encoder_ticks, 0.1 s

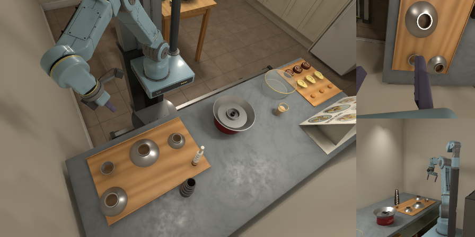R joints 62 26 21 75 -24 105 -13, 435 -343 313, 13 30 -94, 88 40 25, 72. Torso joints 531. Base. Camera 817 -353 831, -41 31 -86, 50 86 8
2758,2344,2290,2905,1776,3242,1902,72,531,0,0,2048

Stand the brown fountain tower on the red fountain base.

2721,2361,2270,2894,1831,3204,2031,60,531,0,0,2048
